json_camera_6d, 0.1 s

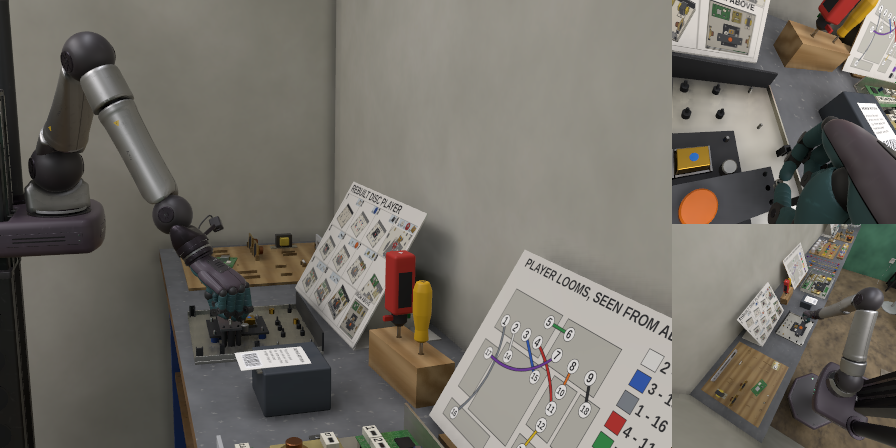R -203 191 1448, 1 97 24, 89 10 -44, 0, tips 17 35 106, 19 53 108, 6 44 64, -10 42 57, -22 41 52. Base. Camera 1368, 1 -98 -21
{"arm": {"position": [-0.203, 0.191, 1.448], "rotation": [0.450, -0.221, 0.865, 0.893, 0.102, -0.438], "gripper": 0.000, "thumb": [0.017, 0.035, 0.106], "index": [0.019, 0.053, 0.108], "middle": [0.006, 0.044, 0.064], "ring": [-0.010, 0.042, 0.057], "little": [-0.022, 0.041, 0.052]}, "base": [0.000, 0.000, 0.000]}

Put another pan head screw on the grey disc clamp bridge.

{"arm": {"position": [-0.203, 0.192, 1.451], "rotation": [0.450, -0.239, 0.861, 0.893, 0.102, -0.438], "gripper": 0.000, "thumb": [0.018, 0.039, 0.104], "index": [0.019, 0.049, 0.106], "middle": [0.006, 0.045, 0.066], "ring": [-0.010, 0.042, 0.059], "little": [-0.021, 0.041, 0.053]}, "base": [0.000, 0.000, 0.000]}
